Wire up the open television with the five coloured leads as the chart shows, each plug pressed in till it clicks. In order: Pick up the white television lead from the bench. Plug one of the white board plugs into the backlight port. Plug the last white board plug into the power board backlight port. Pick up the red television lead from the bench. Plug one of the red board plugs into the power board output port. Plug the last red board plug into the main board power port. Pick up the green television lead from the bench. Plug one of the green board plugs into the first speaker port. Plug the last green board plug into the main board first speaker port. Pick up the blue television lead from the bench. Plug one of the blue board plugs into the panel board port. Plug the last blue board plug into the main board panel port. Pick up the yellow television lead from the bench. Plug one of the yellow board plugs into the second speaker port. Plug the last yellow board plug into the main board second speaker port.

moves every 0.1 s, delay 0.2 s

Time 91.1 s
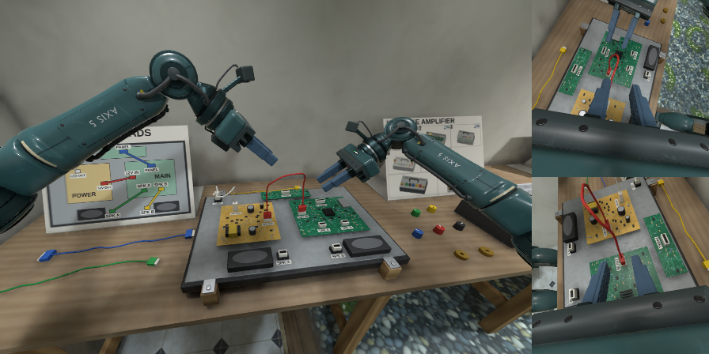C530 R538562354423563497496500600033e614554295 L501539342568570519527500404028e407534296

R486473497500516499500 L455517490
R487474497500516499500 L456517490500502500500
R487474498500516499500 L455518490
R487474498500516499500 L455517490500502500500
R486474497499516499500 L455517490e475509467
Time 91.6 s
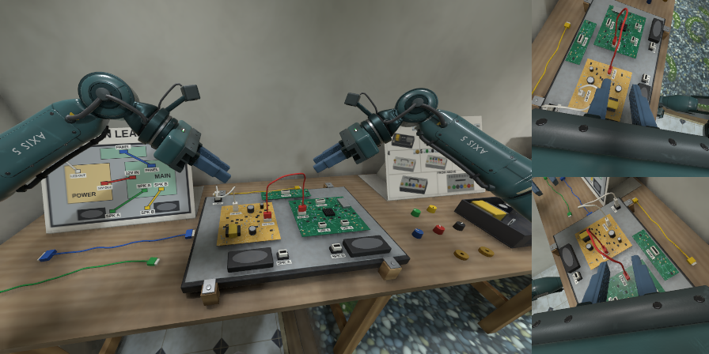C530 R532547353426565519525500597033e616548293 L477547336569571517524500403028e389542283

R487474497499516499500 L456517490499502500500e479506469
R487474497499516499500 L456517490e481506468
R487475497499516499500 L456518491500501501500
R486474497500516499500 L455517490500502501500
R487474497499517499500 L455517490
